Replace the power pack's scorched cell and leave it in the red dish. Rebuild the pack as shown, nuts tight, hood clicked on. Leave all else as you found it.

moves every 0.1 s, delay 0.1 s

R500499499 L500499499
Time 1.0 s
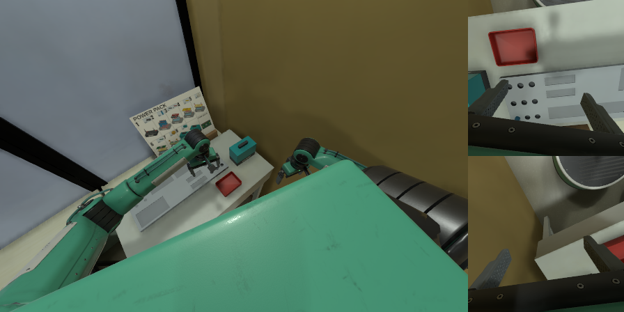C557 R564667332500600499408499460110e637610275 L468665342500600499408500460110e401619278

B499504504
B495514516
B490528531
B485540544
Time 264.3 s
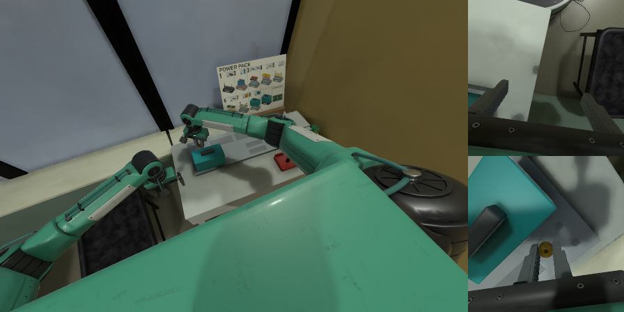C557 R460664382500600501402500518020e549603351 L430665318500600499408500460110e370615248

R558472510499484500500e553486509
R560476510499484499500e554485505
R562480510500483499500e553485501
R562482510500482500500e553483498
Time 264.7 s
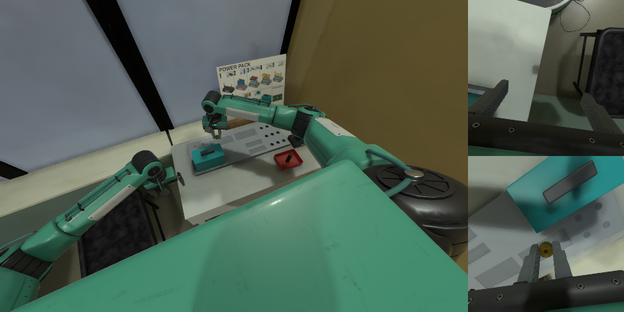C557 R485654386500600500400500494020e573596353 L430665318500600499408500460110e370615248

R563485510499483500500
R563486511499483499500
R562488511500483499500
R562489511500482500500
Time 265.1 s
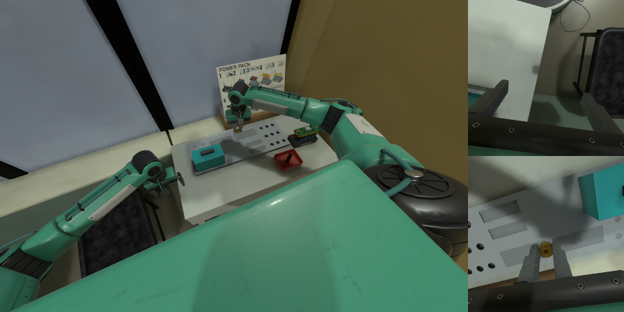C557 R512648391500600500405500468020e595589349 L430665318500600499408500460110e370615248

R563491510500482500500
R563492510500483499500
R562493511500483499500e536480483
R562493511500483500500e534479482
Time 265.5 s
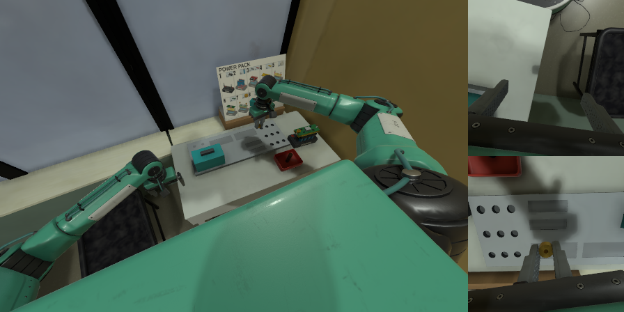C557 R539645396500600500417500445020e614581341 L430665318500600499408500460110e370615248

R562494511500483500500
R562496510500482499500
R562496510500482499500
R562497511500483500500
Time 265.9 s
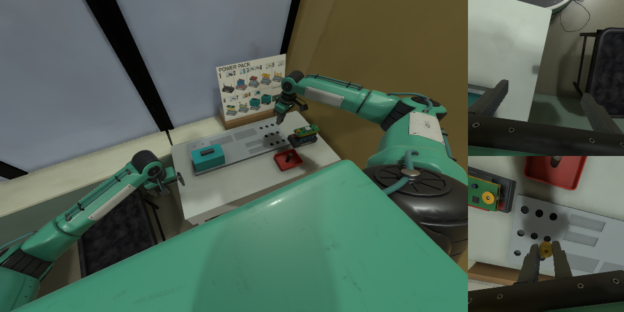C557 R566644401500600499434499425020e626573332 L430665318500600499408500460110e370615248

R563499511500483500500
R562500510501482499500
R562501510501482499500
R561503510500482500500
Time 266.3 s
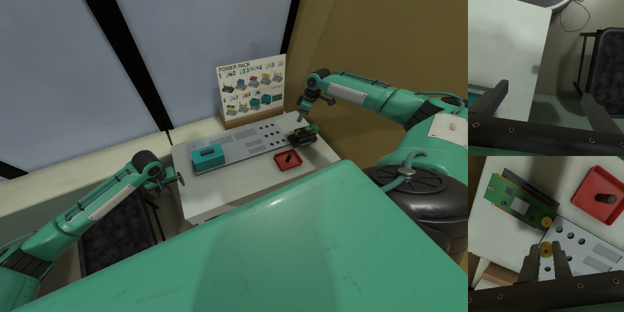C557 R597645407500600499459499409020e634568324 L430665318500600499408500460110e369615248

R559506510500483500500
R555509509501485499500
R541511506501489499500e499500502
R525513503500492499500
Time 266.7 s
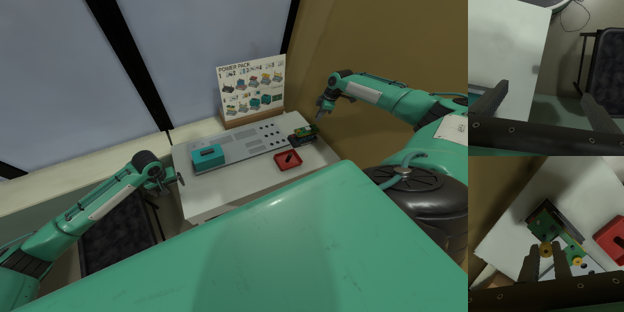C557 R616649410500600499476499403020e635567322 L430665318500600499408500460110e369615248

R511510501
R502508499
R499505499
R499504499
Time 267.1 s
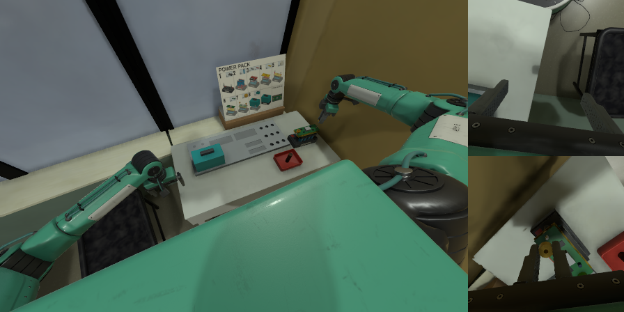C557 R619653411501600499480499402020e634569323 L430665318500600499408500460110e369615248

hold
hold
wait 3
R499498498
R498497497
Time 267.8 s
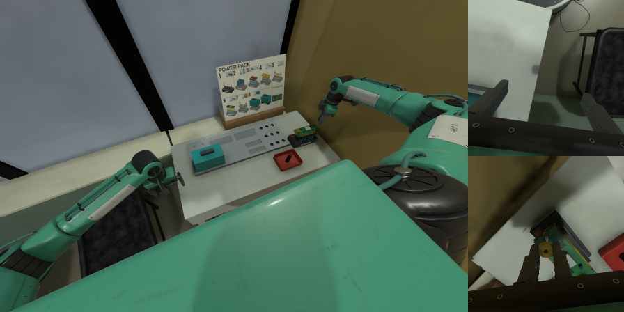C557 R619654411501600499480499402020e634569323 L430665318500600499408500460110e369615248

hold
hold
R500499499
R500500499
R500506499
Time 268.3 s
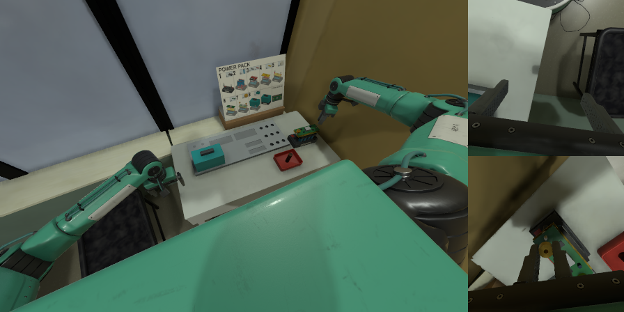C557 R619654411501600499480499402020e634569323 L430665318500600499408500460110e369615248

R500512499501500501500
R500515499
R500513499
R499511498
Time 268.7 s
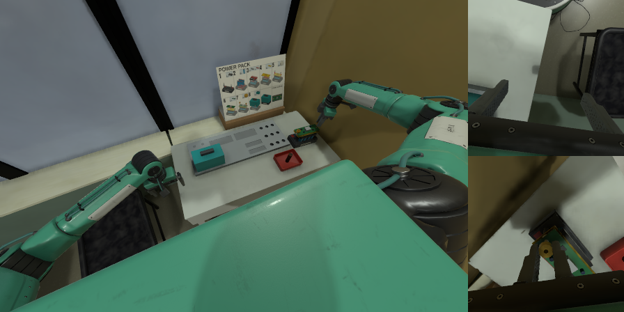C557 R619660411500600500480500402020e633571324 L430665318500600499408500460110e369615248

R499508498500504500500
R500505499500524500500
R500502499500546500500
R500502499500558500500
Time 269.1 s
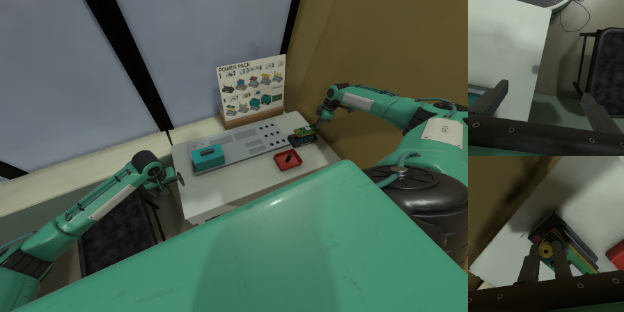C557 R619662411500600500457500410020e633573325 L430665318500600499408500460110e370615248

R500502499500560500500
R500502499500560500500e498500502
R500502499500560500500
R500502499500560500500
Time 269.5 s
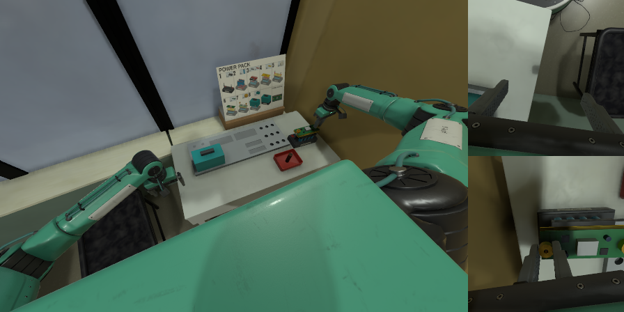C557 R619662411500600500401500487020e633572325 L430665319500600499408500460110e370615248

R500502499500560500500
R500502499500560501500
R500502499500560501500
R500502499500560500500e498499502
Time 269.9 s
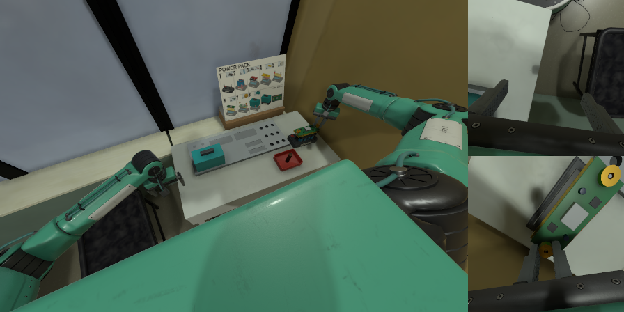C557 R619662411500600500420500560020e633573325 L430665319500600499408500460110e370615248

R500502499500560500500
R500502499500560500500
R500502499500560500500
R500502499500560500500
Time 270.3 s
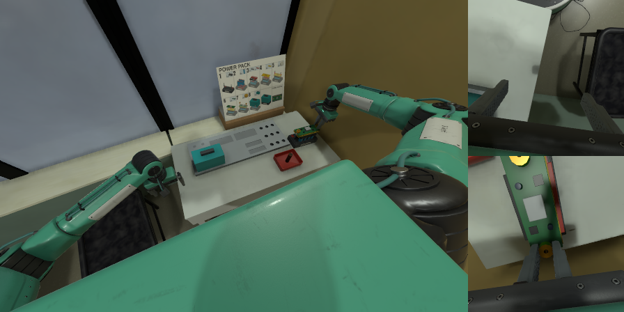C557 R619662411500600500496500600020e633573325 L430665319500600499408500460110e370615248

R500502499500560500500
R500502499500560500500
R500502499500556500500e498500502
R500502499500535500500
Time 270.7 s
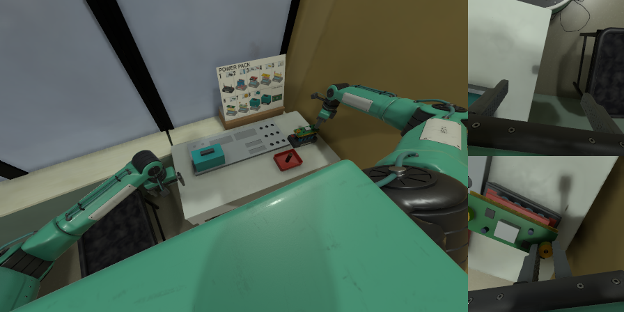C557 R619662411500600500581500559020e633573325 L430665319500600499408500460110e370615248

R500502499500513500500
hold
hold
R500502499500500500510
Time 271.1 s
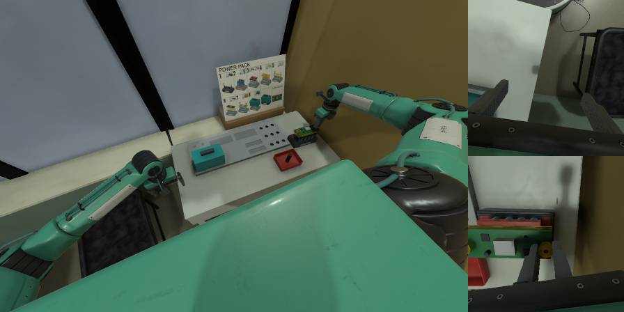C557 R619662411500600500587500549020e633573325 L430665319500600499408500460110e370615248

hold
R500500499500496500500
R499497499501476500500
R499497498501455500500
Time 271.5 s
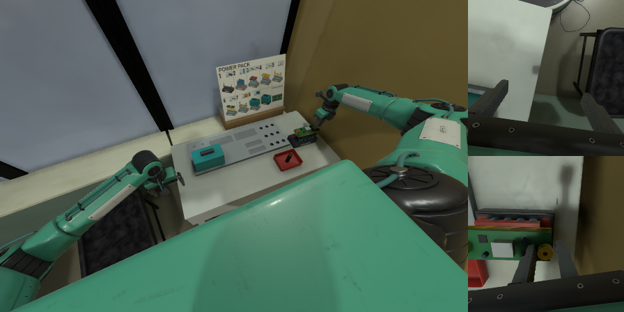C557 R619663411500600499583500555030e632573324 L430665318500600499408500460110e369615248

R500498498500444500500
R500498499500442500500
R499498499500442500500
R499498499500442500500
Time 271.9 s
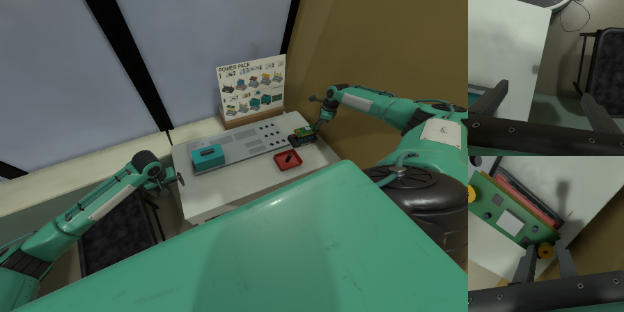C557 R619663411500600500516500599030e632573324 L430665318500600499408500460110e369615248

R500498499500441500500e498498502
R500498499500441500500
R499498499500442500500
R499499498500442500500
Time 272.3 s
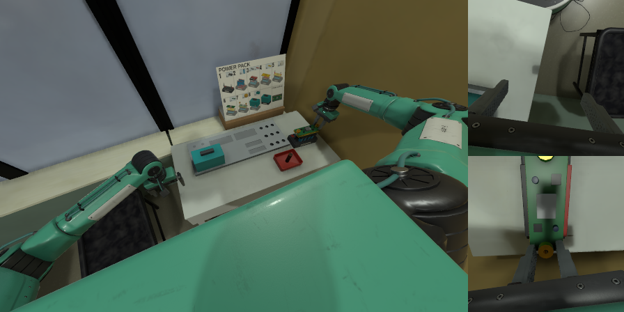C557 R619662411500600499435500576030e632573325 L430665318500600499408500460110e369615248

R500498499501442500500
R500498499501442500500
R500498498500442500500
R499498498500441499500e498499503
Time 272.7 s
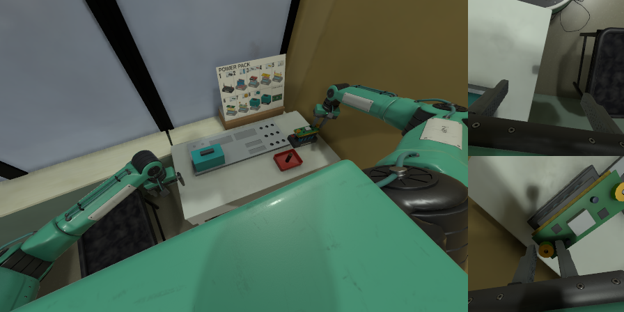C557 R619662411500600500400500499030e633573324 L430665318500600499408500460110e369615248

R499498499500441499500
R499498499500442500500
R500499499500442500500
R500498499500446500500
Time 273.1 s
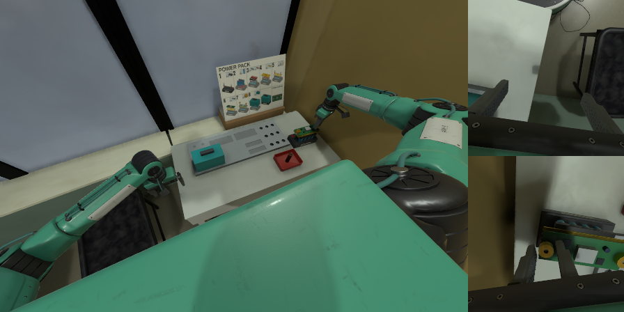C557 R619662411500600499446499416030e632573325 L430665318500600499408500460110e369615248

R500498499500466500500
hold
R499499498501498500500
hold
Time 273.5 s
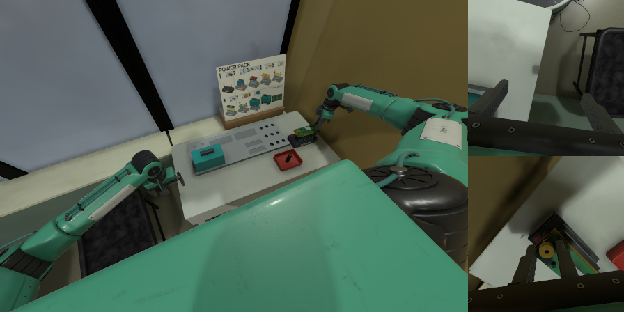C557 R619662411500600499473499404030e633573324 L430665318500600499408500460110e369615248

hold
R500498499500500500471
hold
hold
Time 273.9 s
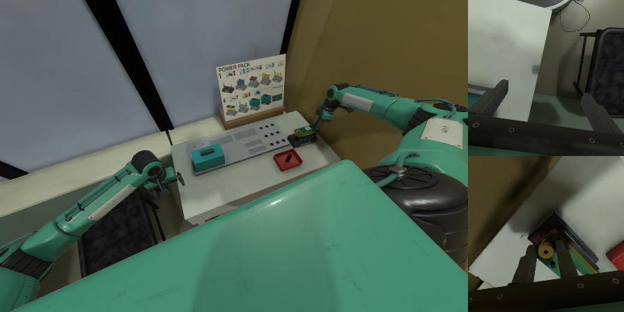C557 R619662411500600500473500404020e633573324 L430665318500600499408500460110e369615248

hold
R499499499500504500500
R499499499500525500500
R499499499500547500500
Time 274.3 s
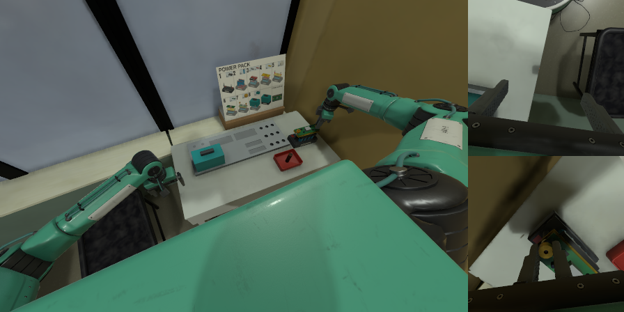C557 R619662411500600500467500406020e633573324 L430665318500600499408500460110e369615248

R499499499500557500500e498499502
R500499499500558500500
R500499499500558500500
R500499499500559500500
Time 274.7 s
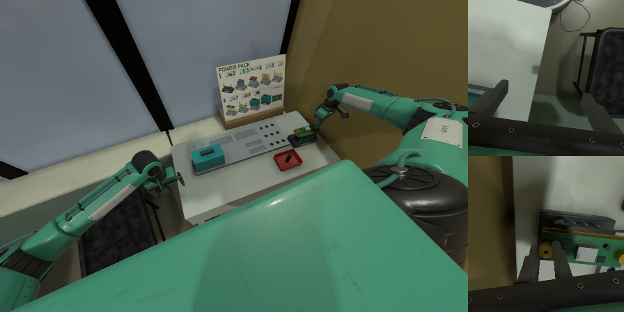C557 R619662411500600500404500471020e633573325 L430665318500600499408500460110e370615248

R500499499500559500500
R500499500500559500500
R500499500500559500500e497500504
R500499499500559500500
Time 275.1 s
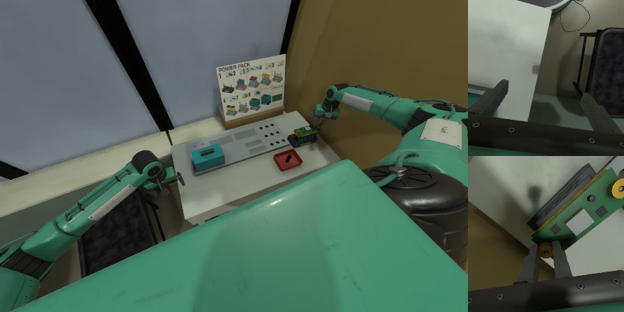C557 R619662411500600499417501556020e632573325 L430665318500600499408500460110e370615248

R500499499500559500500
R500499499500559500500
R500499499500559500500
R500499499500559500500
